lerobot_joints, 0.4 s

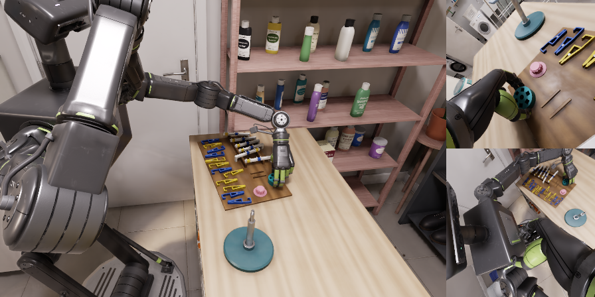R joints 114 38 -55 107 -25 99 -111, 172 -90 528, -82 1 -57, 42 68 -60, 49, tips 15 15 124, 21 79 125, 4 79 125, -12 80 122, -27 82 110. L joints 69 32 -79 41 116 -67 -83, 596 241 28, 0 0 -100, -18 98 0, 52, tips 15 -12 125, 24 -78 126, 6 -78 125, -10 -41 66, -21 -40 59. Torso joints 464. Base. Camera 488 -596 759, -9 80 -59, 99 13 2
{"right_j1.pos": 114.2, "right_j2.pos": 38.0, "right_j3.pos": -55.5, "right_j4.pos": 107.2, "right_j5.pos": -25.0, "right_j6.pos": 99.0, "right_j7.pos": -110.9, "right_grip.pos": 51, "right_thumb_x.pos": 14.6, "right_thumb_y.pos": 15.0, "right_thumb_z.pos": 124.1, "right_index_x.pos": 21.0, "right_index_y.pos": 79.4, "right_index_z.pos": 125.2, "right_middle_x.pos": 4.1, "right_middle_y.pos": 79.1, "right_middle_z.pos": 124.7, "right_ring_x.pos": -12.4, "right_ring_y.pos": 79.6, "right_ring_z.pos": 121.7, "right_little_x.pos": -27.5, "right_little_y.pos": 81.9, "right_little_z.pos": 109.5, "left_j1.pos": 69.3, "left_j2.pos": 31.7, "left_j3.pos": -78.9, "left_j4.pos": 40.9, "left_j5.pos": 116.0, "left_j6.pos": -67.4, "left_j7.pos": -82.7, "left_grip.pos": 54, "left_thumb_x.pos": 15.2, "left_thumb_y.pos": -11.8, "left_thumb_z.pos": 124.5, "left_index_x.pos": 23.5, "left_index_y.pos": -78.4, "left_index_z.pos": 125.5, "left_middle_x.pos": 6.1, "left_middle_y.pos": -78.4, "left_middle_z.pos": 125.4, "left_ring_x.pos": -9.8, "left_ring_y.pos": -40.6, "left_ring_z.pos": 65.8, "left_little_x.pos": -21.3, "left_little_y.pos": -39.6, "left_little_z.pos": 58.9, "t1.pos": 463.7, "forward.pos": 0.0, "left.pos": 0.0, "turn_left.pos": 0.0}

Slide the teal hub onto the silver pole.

{"right_j1.pos": 114.2, "right_j2.pos": 38.0, "right_j3.pos": -55.4, "right_j4.pos": 107.3, "right_j5.pos": -25.0, "right_j6.pos": 99.0, "right_j7.pos": -110.9, "right_grip.pos": 52, "right_thumb_x.pos": 14.6, "right_thumb_y.pos": 14.7, "right_thumb_z.pos": 124.1, "right_index_x.pos": 21.0, "right_index_y.pos": 79.6, "right_index_z.pos": 125.0, "right_middle_x.pos": 4.0, "right_middle_y.pos": 79.2, "right_middle_z.pos": 124.8, "right_ring_x.pos": -12.5, "right_ring_y.pos": 79.4, "right_ring_z.pos": 121.7, "right_little_x.pos": -27.3, "right_little_y.pos": 81.8, "right_little_z.pos": 109.7, "left_j1.pos": 70.6, "left_j2.pos": 33.3, "left_j3.pos": -78.8, "left_j4.pos": 44.4, "left_j5.pos": 115.2, "left_j6.pos": -67.9, "left_j7.pos": -79.8, "left_grip.pos": 36, "left_thumb_x.pos": 16.1, "left_thumb_y.pos": -28.4, "left_thumb_z.pos": 122.3, "left_index_x.pos": 22.6, "left_index_y.pos": -69.9, "left_index_z.pos": 124.5, "left_middle_x.pos": 6.1, "left_middle_y.pos": -69.9, "left_middle_z.pos": 123.0, "left_ring_x.pos": -9.8, "left_ring_y.pos": -40.6, "left_ring_z.pos": 60.5, "left_little_x.pos": -20.4, "left_little_y.pos": -40.6, "left_little_z.pos": 54.7, "t1.pos": 463.7, "forward.pos": 0.0, "left.pos": 0.0, "turn_left.pos": 0.0}
